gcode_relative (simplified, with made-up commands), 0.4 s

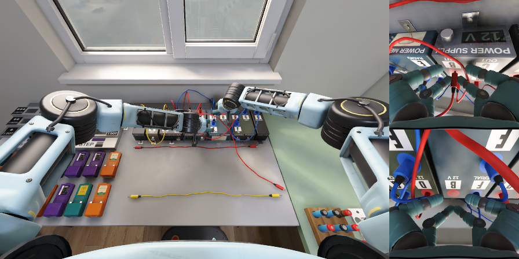R 649 -144 95, 50 -1 -87, 0 100 -2, 32, tips 19 -24 109, 19 24 109, -19 5 130, -19 -6 130. L 575 -27 71, 58 -21 -79, 18 98 -13, 32, tips 19 24 109, 19 -24 109, -19 -11 130, -19 12 130. Base. Head 0 53. Camera 128 0 637, 60 0 -80, 0 -100 0

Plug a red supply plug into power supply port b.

T1 G91 G1 X0.0 Y0.0 Z0.0 A0.0 B0.0 C0.0 S31.7
T2 G91 G1 X-2.0 Y-1.5 Z0.1 A0.0 B0.0 C0.0 S32.0
